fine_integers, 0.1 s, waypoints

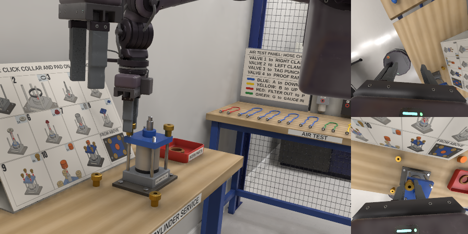R 514 -31 143, 0 0 -100, 30 -95 0, 23. L 378 277 292, 0 0 -100, 88 -48 0, 62. Base. Camera 26 678 358, 45 -87 -21, -88 -48 8
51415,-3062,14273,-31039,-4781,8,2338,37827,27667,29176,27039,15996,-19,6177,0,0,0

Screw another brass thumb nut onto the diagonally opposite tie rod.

51402,-3049,14236,-31060,-4702,18,0,37852,27624,29184,27054,16015,-38,6177,11,15,1
